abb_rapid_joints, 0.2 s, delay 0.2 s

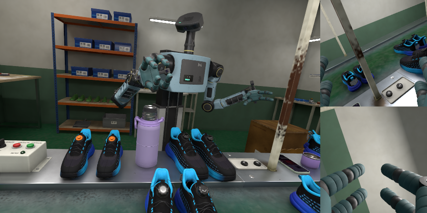R joints -23 35 39 130 34 -20 28, 494 -467 394, 98 -12 18, -21 -24 95, 19, tips 19 -19 129, 19 17 128, -19 17 128, -19 -17 128. L joints -16 7 35 132 -84 79 -166, 405 229 286, 62 -78 -6, -75 -58 -33, 112, tips 19 66 131, 19 -66 131, -19 -66 131, -19 66 131. Torso joints 698. Base. Camera 902 -726 399, -82 53 -21, 52 85 9
T_ROB_R: MoveAbsJ [-23.3,34.6,38.7,129.5,34.2,-19.6,28.4], vmax, fine, tool0;
T_ROB_R: g_MoveTo 19.4;
T_ROB_R: Set_thumb [18.6,-18.5,128.8];
T_ROB_R: Set_index [18.6,17.1,128.2];
T_ROB_R: Set_middle [-18.6,16.7,128.3];
T_ROB_R: Set_ring [-18.6,-16.6,128.3];
T_ROB_L: MoveAbsJ [-15.8,7.4,34.8,132.4,-83.8,78.6,-165.5], vmax, fine, tool0;
T_ROB_L: g_MoveTo 111.7;
T_ROB_L: Set_thumb [18.6,66.1,131.0];
T_ROB_L: Set_index [18.6,-66.1,131.0];
T_ROB_L: Set_middle [-18.6,-66.1,131.0];
T_ROB_L: Set_ring [-18.6,66.2,131.0];
Set_torso [698.3];
Set_base [0.0,0.0,0.0];

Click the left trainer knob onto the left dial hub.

T_ROB_R: MoveAbsJ [-11.6,54.7,18.8,124.9,19.2,-11.4,12.7], vmax, fine, tool0;
T_ROB_R: g_MoveTo 37.0;
T_ROB_R: Set_thumb [18.6,-26.9,131.0];
T_ROB_R: Set_index [18.6,26.9,131.2];
T_ROB_R: Set_middle [-18.6,26.9,131.2];
T_ROB_R: Set_ring [-18.6,-26.9,131.2];
T_ROB_L: MoveAbsJ [-15.8,7.4,34.8,132.3,-83.7,78.6,-165.5], vmax, fine, tool0;
